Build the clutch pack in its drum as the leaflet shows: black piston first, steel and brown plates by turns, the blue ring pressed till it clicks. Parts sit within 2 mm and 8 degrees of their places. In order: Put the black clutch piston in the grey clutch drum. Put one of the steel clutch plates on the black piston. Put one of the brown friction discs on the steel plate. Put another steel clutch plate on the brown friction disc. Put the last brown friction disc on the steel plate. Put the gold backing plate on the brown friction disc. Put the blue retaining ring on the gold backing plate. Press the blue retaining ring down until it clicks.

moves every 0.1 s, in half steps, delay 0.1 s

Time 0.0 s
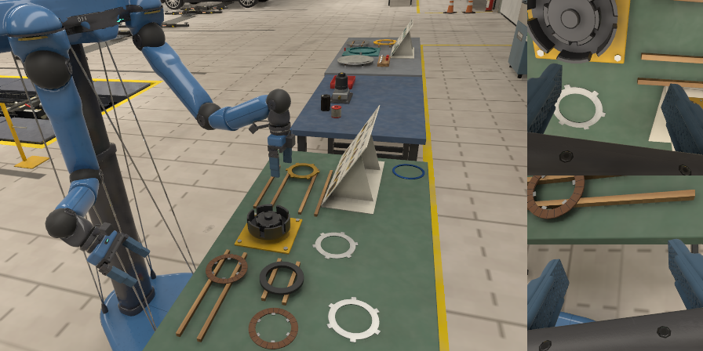C530 R407686453572570500490510401094e347654531 L507661539500600500542500591094e446628584

hold
B503496504
B509486512
B518473523
B524465530
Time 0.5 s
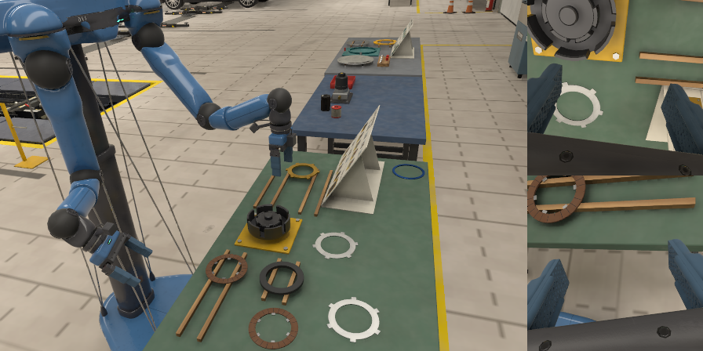C530 R412685450572570502494509401094e350654524 L509660540500600499538501592094e447628581

B526462532
B523466529
B517475522
B508489511
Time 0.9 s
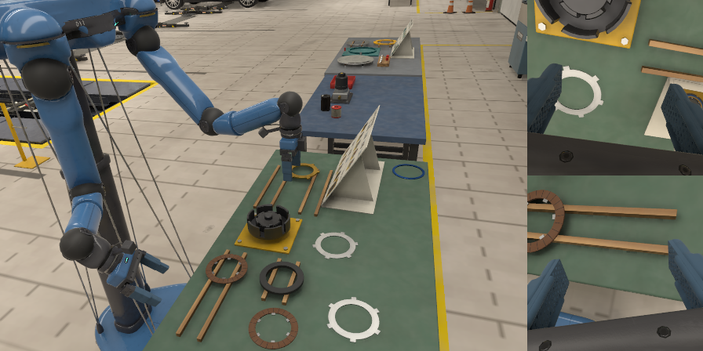C530 R428687434571570509502511401094e359654506 L517662532500600501531499595094e450628571

hold
L494494518
hold
hold
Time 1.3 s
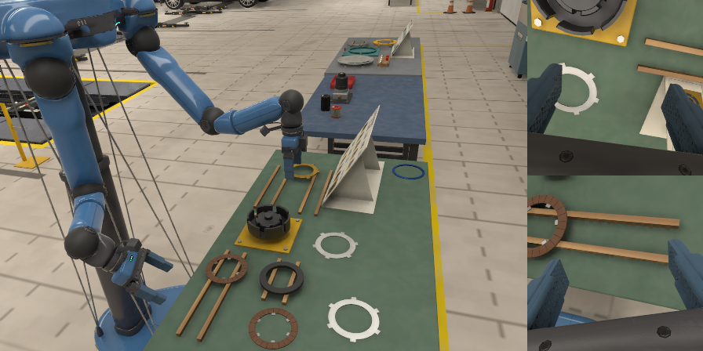C530 R428685438571570509503510401094e359654506 L516661536500600499530501595094e450628572

hold
hold
hold
hold
